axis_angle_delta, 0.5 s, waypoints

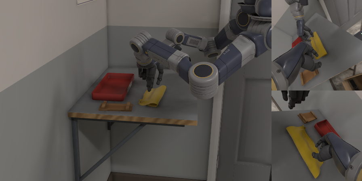R 505 -95 911, -4 3 -100, 89 45 -3, 11, tips 15 28 124, 15 66 125, 7 43 74, -10 41 66, -21 39 60. L 495 103 956, 0 0 -100, 4 100 0, 12, tips 15 -28 124, 15 -66 126, 6 -43 74, -10 -40 66, -21 -39 60. Base. Camera 309 1471 1417, 17 -93 -33, -98 -18 0

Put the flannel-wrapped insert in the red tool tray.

right position: -2.1 2.9 -0.2; rotation: -0.07 -0.08 -0.99 29.4; thumb: 0.0 -0.1 0.0; index: 0.0 0.0 0.0; middle: 0.0 0.0 0.0; ring: 0.0 0.0 0.0; little: 0.0 0.0 0.0
left position: 0.0 0.0 0.0; gripper: 1.2; thumb: 0.0 0.0 0.0; index: -0.1 0.0 0.0; middle: 0.0 0.0 0.0; ring: 0.0 0.0 0.0; little: 0.0 0.0 0.0
base: 0.0 0.0 0.0
